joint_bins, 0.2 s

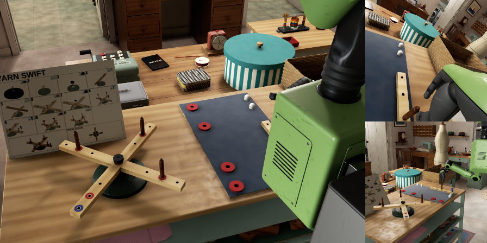R joints 7 27 110 -90 48, 488 -358 128, 0 -1 -100, 71 -70 1, 17, tips 15 25 124, 15 69 125, 7 44 74, -10 40 66. Torso joints 844. Base. Camera -310 470 947, 71 -36 -60, -45 -89 1

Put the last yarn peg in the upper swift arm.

124 126 120 141 127 44 128 128 128 128 128 128 128 128 128 128 128 128 128 128 128 128
